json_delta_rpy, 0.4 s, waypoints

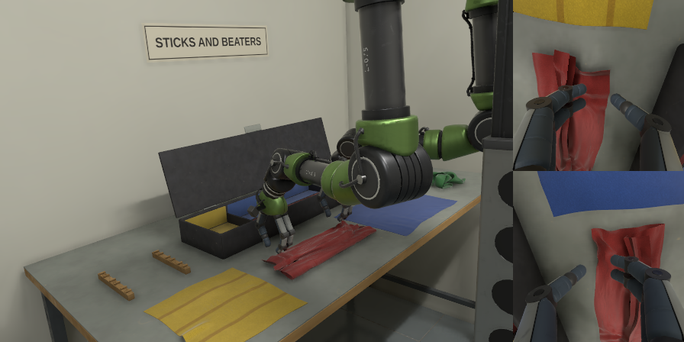R 435 -147 851, 0 -1 -100, -100 0 0, 34, tips 0 -26 146, 12 25 147, -12 25 147. L 434 124 849, 0 0 -100, 100 0 0, 34, tips 0 26 146, 12 -25 147, -12 -25 147. Base. Camera -289 822 1295, 72 -65 -24, -68 -73 -8

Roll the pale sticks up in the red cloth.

{"right": {"position": {"x": 0.0, "y": -5.4, "z": -11.9}, "grip": 0.19, "thumb": {"thumb_x": 0.0, "thumb_y": 6.1, "thumb_z": -0.5}, "index": {"index_x": 0.0, "index_y": -5.0, "index_z": 0.0}, "middle": {"middle_x": 0.0, "middle_y": -5.0, "middle_z": 0.0}}, "left": {"position": {"x": 5.2, "y": 0.2, "z": -11.5}, "rotation": {"roll": 0.0, "pitch": -0.1, "yaw": 0.0}, "grip": 0.19, "thumb": {"thumb_x": 0.0, "thumb_y": -6.2, "thumb_z": -1.2}, "index": {"index_x": 0.0, "index_y": 4.6, "index_z": -0.6}, "middle": {"middle_x": 0.0, "middle_y": 4.6, "middle_z": -0.6}}, "base": {"forward": -0.1, "left": 0.0, "turn_left": 0.0}}
